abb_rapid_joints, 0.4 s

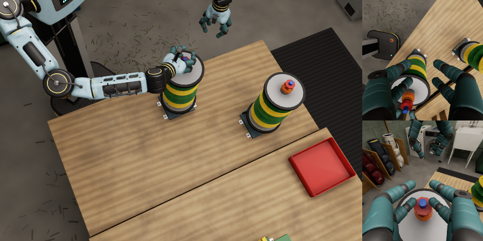R joints 68 20 -71 68 121 -53 28, 560 86 459, -1 90 -44, 100 -1 -3, 22, tips 19 -19 131, 19 19 131, -19 19 131, -19 -19 131. L joints 87 36 -76 69 83 -100 -138, 582 243 468, 0 0 -100, 98 18 0, 36, tips 19 26 131, 19 -27 131, -19 -26 131, -19 26 131. Torso joints 875. Base. Camera 868 -558 1589, -14 34 -93, 82 57 8
T_ROB_R: MoveAbsJ [68.4,20.2,-70.6,68.4,121.0,-53.1,27.5], vmax, fine, tool0;
T_ROB_R: g_MoveTo 22.4;
T_ROB_R: Set_thumb [18.6,-19.4,131.0];
T_ROB_R: Set_index [18.6,19.2,131.3];
T_ROB_R: Set_middle [-18.6,19.3,131.2];
T_ROB_R: Set_ring [-18.6,-18.9,131.2];
T_ROB_L: MoveAbsJ [87.0,36.2,-76.0,69.1,82.9,-100.4,-137.5], vmax, fine, tool0;
T_ROB_L: g_MoveTo 36.3;
T_ROB_L: Set_thumb [18.8,26.0,131.3];
T_ROB_L: Set_index [18.6,-26.5,131.1];
T_ROB_L: Set_middle [-18.6,-26.3,130.7];
T_ROB_L: Set_ring [-18.6,26.0,130.8];
Set_torso [875.3];
Set_base [0.0,0.0,0.0];

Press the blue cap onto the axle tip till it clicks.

T_ROB_R: MoveAbsJ [69.6,20.4,-70.2,68.9,120.8,-53.8,29.0], vmax, fine, tool0;
T_ROB_R: g_MoveTo 8.7;
T_ROB_R: Set_thumb [18.6,-12.2,131.0];
T_ROB_R: Set_index [18.6,11.0,131.3];
T_ROB_R: Set_middle [-18.6,12.5,131.2];
T_ROB_R: Set_ring [-18.6,-11.7,131.3];
T_ROB_L: g_MoveTo 36.2;
T_ROB_L: Set_thumb [18.7,26.5,131.0];
T_ROB_L: Set_index [18.6,-26.4,131.2];
T_ROB_L: Set_middle [-18.6,-26.7,130.6];
T_ROB_L: Set_ring [-18.6,25.8,130.9];
Set_base [0.1,0.1,0.0];
